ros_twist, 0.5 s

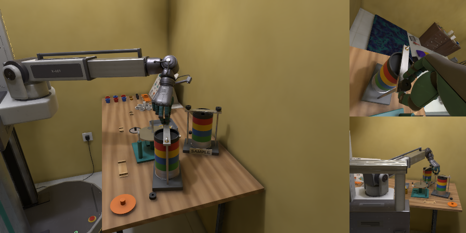R 547 -534 1017, 0 1 -100, -68 -73 0, 31, tips 14 25 122, 24 71 123, 6 71 123, -8 31 75, -17 30 65. Base. Camera 204 -1240 1376, 43 80 -40, 88 -48 0

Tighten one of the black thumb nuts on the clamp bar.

twist: {linear: {x: -0.002, y: 0.001, z: 0.000}, angular: {x: 0.00, y: 0.00, z: 1.79}}
gripper: {position: 0.032}
thumb: {thumb_x: 0.000, thumb_y: 0.000, thumb_z: 0.000}
index: {index_x: 0.000, index_y: 0.000, index_z: 0.000}
middle: {middle_x: 0.000, middle_y: 0.002, middle_z: 0.000}
ring: {ring_x: 0.000, ring_y: 0.000, ring_z: 0.004}
little: {little_x: 0.000, little_y: 0.003, little_z: 0.008}
cmd_vel: {linear: {x: 0.000, y: 0.000}, angular: {z: 0.000}}
